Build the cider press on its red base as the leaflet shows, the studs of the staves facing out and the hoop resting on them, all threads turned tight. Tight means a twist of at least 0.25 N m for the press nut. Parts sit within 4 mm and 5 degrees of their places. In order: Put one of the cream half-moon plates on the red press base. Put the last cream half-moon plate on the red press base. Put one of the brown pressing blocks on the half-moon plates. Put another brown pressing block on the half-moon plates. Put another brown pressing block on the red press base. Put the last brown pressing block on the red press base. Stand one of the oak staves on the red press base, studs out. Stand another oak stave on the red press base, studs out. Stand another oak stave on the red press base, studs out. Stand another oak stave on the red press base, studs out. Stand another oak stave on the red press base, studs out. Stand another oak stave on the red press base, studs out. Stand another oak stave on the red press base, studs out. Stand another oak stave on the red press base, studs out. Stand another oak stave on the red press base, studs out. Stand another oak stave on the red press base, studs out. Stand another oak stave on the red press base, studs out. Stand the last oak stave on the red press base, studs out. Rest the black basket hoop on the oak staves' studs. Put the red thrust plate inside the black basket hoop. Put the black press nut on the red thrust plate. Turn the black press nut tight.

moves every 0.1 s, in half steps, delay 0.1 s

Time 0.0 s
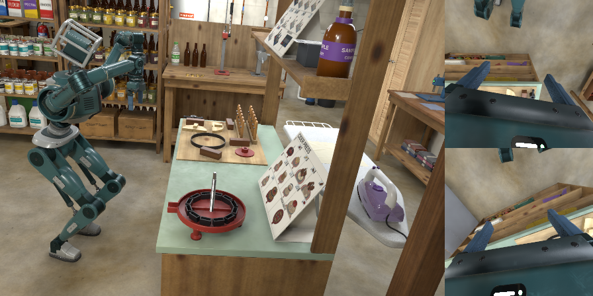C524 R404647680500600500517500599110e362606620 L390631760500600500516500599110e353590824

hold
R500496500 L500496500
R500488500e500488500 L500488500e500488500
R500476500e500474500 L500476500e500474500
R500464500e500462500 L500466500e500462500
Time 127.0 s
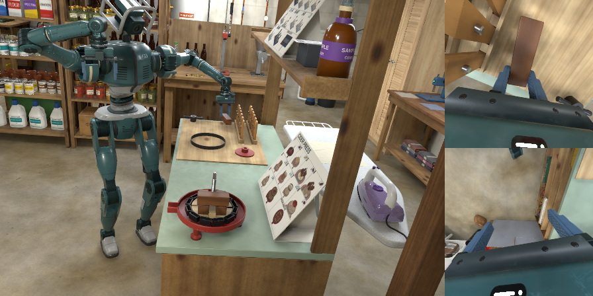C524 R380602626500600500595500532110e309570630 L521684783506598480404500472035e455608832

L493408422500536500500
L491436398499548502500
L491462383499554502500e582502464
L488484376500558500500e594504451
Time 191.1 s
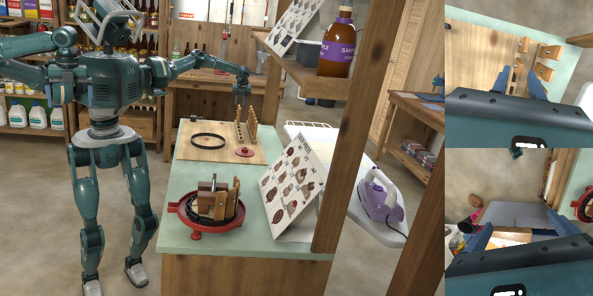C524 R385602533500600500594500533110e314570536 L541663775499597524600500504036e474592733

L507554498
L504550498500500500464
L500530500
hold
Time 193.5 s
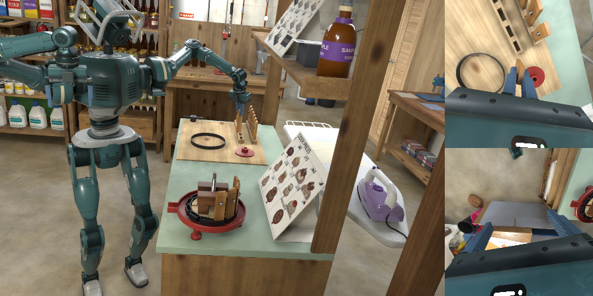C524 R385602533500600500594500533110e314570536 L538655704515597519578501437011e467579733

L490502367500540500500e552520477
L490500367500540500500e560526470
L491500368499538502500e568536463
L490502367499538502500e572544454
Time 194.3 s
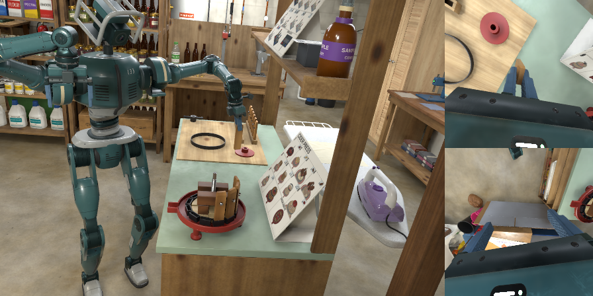C524 R385602533500600500594500533110e314570536 L534655647523597508531500405011e495594716

L491502368498538499500
L490500367498538499500e549566394
L488500366500538500500e541552386
L490500367500538500500e530544380
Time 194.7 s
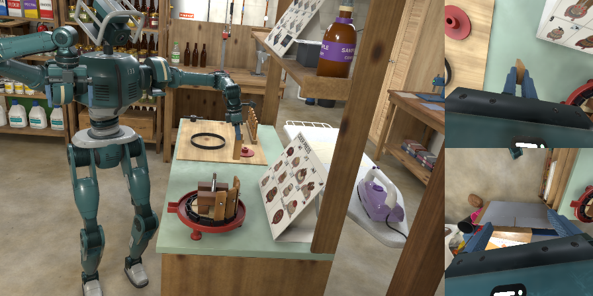C524 R385602533500600500594500533110e314570536 L532655619523597501504500400011e508609696

L490500367498540499500
L490502367498538499500
L490500367498538499500
L488500366498538499500
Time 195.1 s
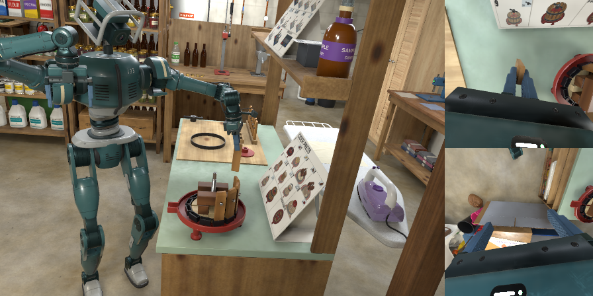C524 R385602533500600500594500533110e314570536 L530655590523597495475501403011e513617670

L488502366497538500500
L490502367497538500500
L487500370497538498500
L484500375497538498500
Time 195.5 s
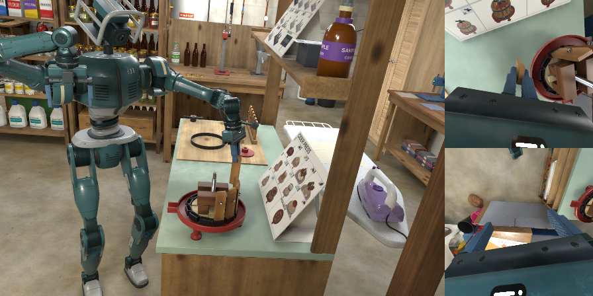C524 R385602533500600500594501533110e314570536 L528655561519597489449500414011e510618645

L481500403498530499500
L477500435498520499500
L484500468497510500500
L494500491497504500500
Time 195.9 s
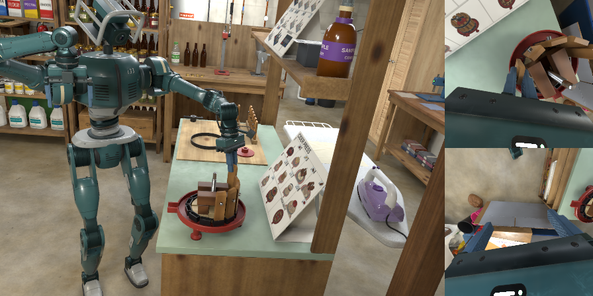C524 R385602533500600500594500533110e314570536 L523655543518597484433500426011e502615626

L500500500
hold
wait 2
L498502499
L495504496503500500500
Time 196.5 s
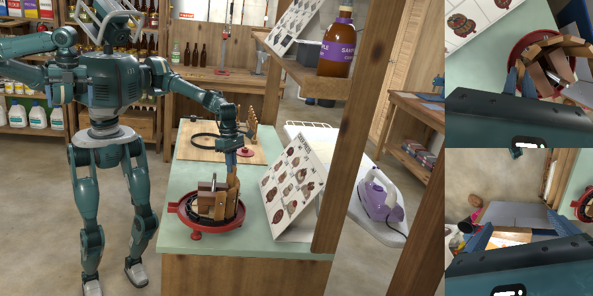C524 R385602533500600500594500533110e314570536 L523655543517597483433499426011e502616626

L493504492
L493504492502500497500
L495506496
L497508498
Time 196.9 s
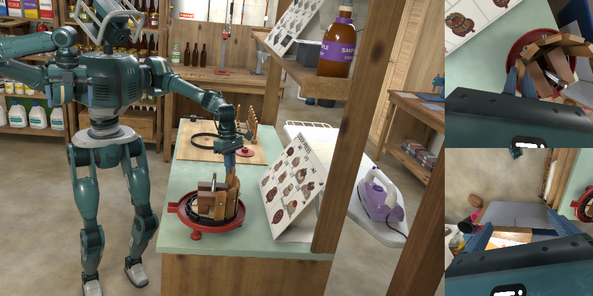C524 R385602533500600500594500533110e314570536 L522655541518597485433501426011e501615624

L498510499
L500512500
L500512500
L500512500
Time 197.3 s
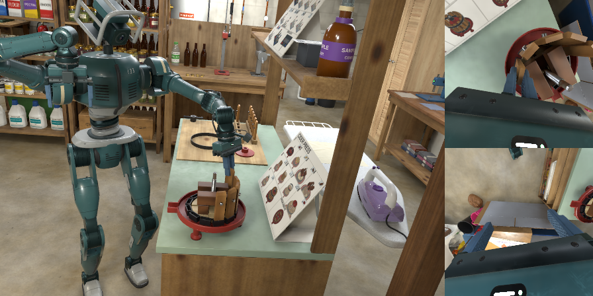C524 R385602533500600500594500533110e314570536 L521658541519597485433502426011e501616624

L500510500
L500510500
L500510500
L500512500
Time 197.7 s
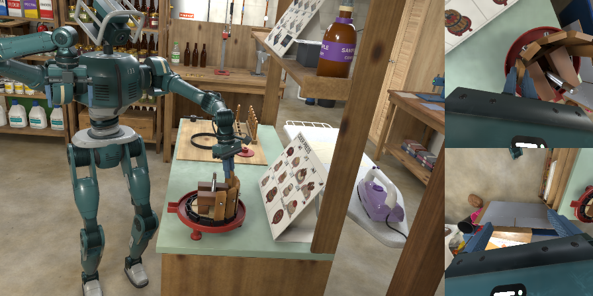C524 R385602533500600500594500533110e314570536 L521660541519597485433502426011e500617624

L500512500
hold
hold
hold
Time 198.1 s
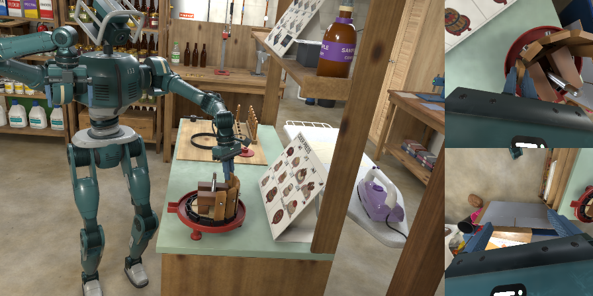C524 R385602533500600500594500533110e314570536 L521661541519597485433502426011e500618624

L500500500
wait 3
L500500500500500500513
hold
hold
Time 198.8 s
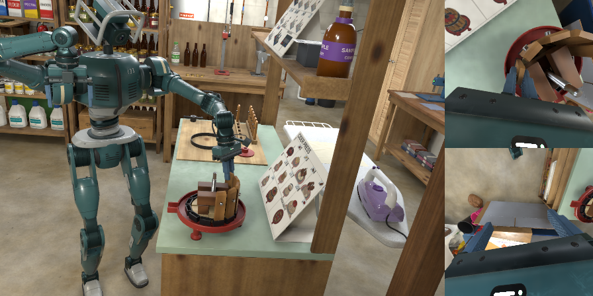C524 R385602533500600500594500533110e314570536 L521661541519597485433502426016e500618624

hold
L500494500
L500472500
L499454504
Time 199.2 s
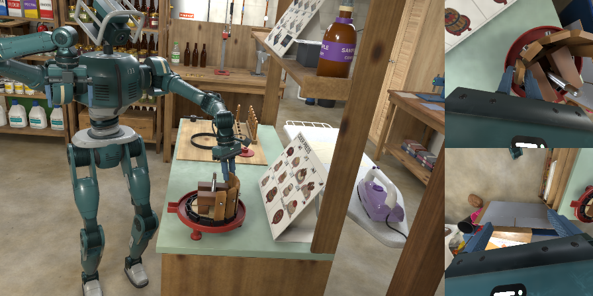C524 R385602533500600500594500533110e314570536 L521661541519597485433502426024e500618624

L502452517502502501500
L504466538503504502500
L506482575504506505500
L508494606505510506500
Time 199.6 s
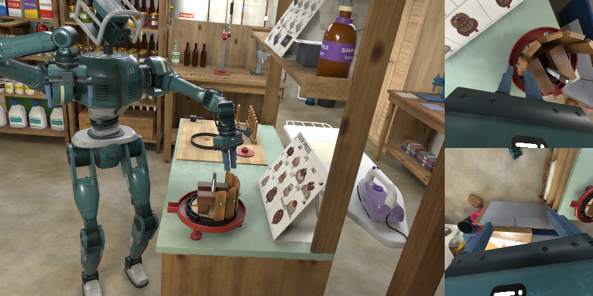C524 R385602533500600500594500533110e314570536 L521652545518597486432502427024e503615627

L510500623507512508500
L508500629508512509503
L509500632511512508500
L510502633510512507500
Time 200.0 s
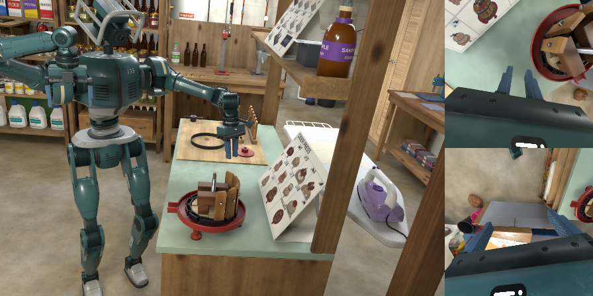C524 R385602533500600500594500533110e314570536 L523651569512599488426501433027e511617649

L510502633510512507500
L510500633510512507500
L509498632510512507500
L510500630510512507500
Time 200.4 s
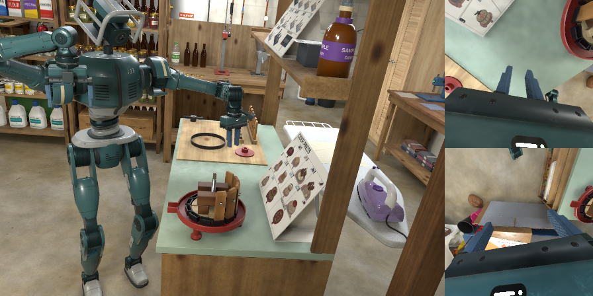C524 R385602533500600500594500533110e314570536 L525652597507600494420502440027e513614674

L511500631510512507500
L512500634511512508500
L511498631510512507500
L511498631510512507503
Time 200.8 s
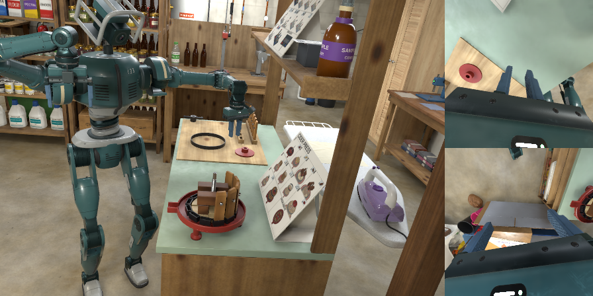C524 R385602533500600500594500533110e314570536 L527652625502600500415502447027e507606698

L511498631511512506500
L511498631511512506500
L511498631509512504500
L511498631509512504500e435456556
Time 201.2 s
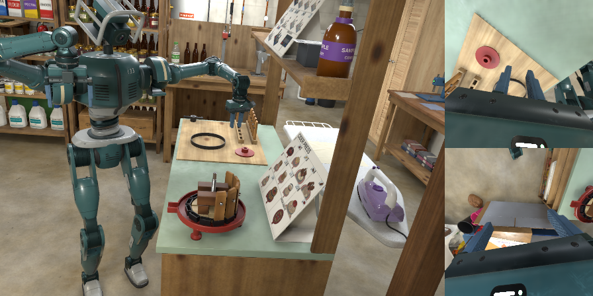C524 R385602533500600500594500533110e314570536 L530652654498600507411501455030e495594716

L511498631511512506500e440466547
L513498630512512504500e444470538
L514500631510512503500
L513500632510512503503
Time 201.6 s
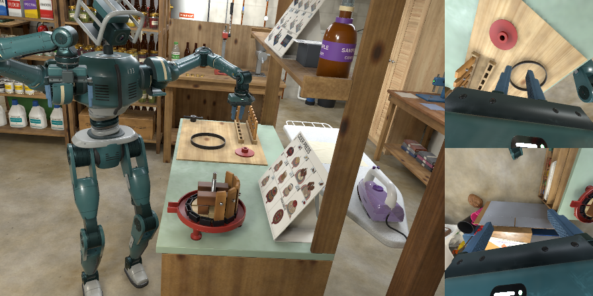C524 R385602533500600500594500533110e314570536 L532651681495599515407501463030e481585726

L511498631512512504500
L511496631512512504500
L514498631510512503500e468492516
L514498631512512501500e472498514
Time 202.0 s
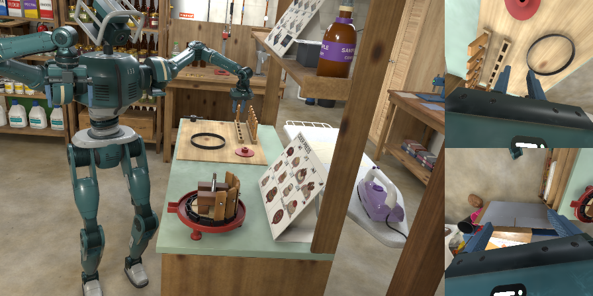C524 R385602533500600500594500533110e314570536 L534651710493597522404500472033e472580731

L513498632512512501500
L513498632512512501500
L514498631512512501500
L514498631512512501503
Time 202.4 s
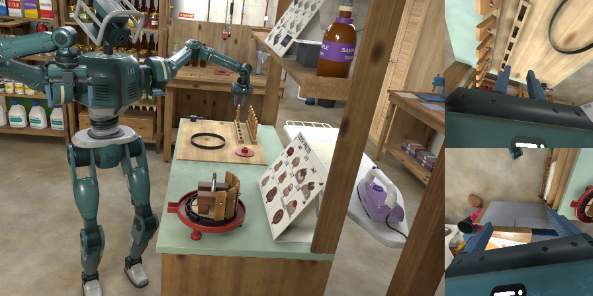C524 R385602533500600500594500533110e314570536 L537651738494595530402500480033e467580733

L514498631512514501500
L514498631512514501500e513526502
L514498631513512500500
L514506621513510500500
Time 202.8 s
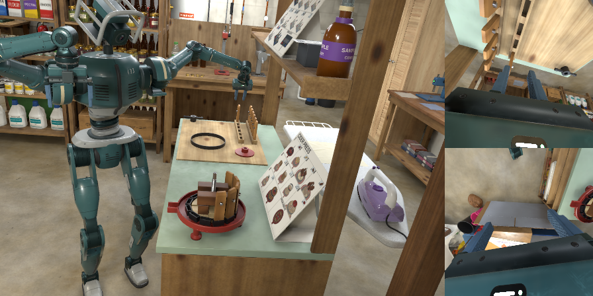C524 R385602533500600500594500533110e314570536 L539651766496593537401500489036e469583733

L512524594510510500500
L509544562
L506554532503504500500
L504550511503502500500
